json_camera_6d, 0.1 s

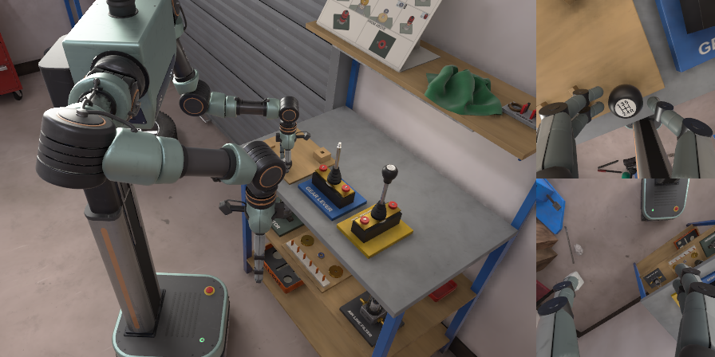R -17 149 979, -2 74 68, 3 -68 74, 126, tips 0 -75 146, 12 74 147, -12 74 147. L 67 -62 1690, -2 74 68, 6 68 -73, 59, tips 0 38 146, 12 -38 147, -12 -37 147. Base. Camera 1152, 2 -74 -68
{"right": {"position": [-0.017, 0.149, 0.979], "rotation": [-0.999, -0.037, 0.012, 0.034, -0.676, 0.736], "gripper": 0.126, "thumb": [0.000, -0.075, 0.146], "index": [0.012, 0.074, 0.147], "middle": [-0.012, 0.074, 0.147]}, "left": {"position": [0.067, -0.062, 1.690], "rotation": [0.998, -0.029, 0.054, 0.059, 0.677, -0.733], "gripper": 0.059, "thumb": [0.000, 0.038, 0.146], "index": [0.012, -0.038, 0.147], "middle": [-0.012, -0.037, 0.147]}, "base": [0.000, 0.000, 0.000]}

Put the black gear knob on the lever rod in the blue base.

{"right": {"position": [-0.017, 0.149, 0.979], "rotation": [-0.999, -0.037, 0.012, 0.034, -0.676, 0.736], "gripper": 0.126, "thumb": [0.000, -0.075, 0.146], "index": [0.012, 0.074, 0.147], "middle": [-0.012, 0.074, 0.147]}, "left": {"position": [0.066, -0.060, 1.691], "rotation": [0.998, -0.030, 0.053, 0.059, 0.677, -0.733], "gripper": 0.060, "thumb": [0.000, 0.039, 0.146], "index": [0.012, -0.038, 0.147], "middle": [-0.012, -0.038, 0.147]}, "base": [0.000, 0.000, 0.000]}
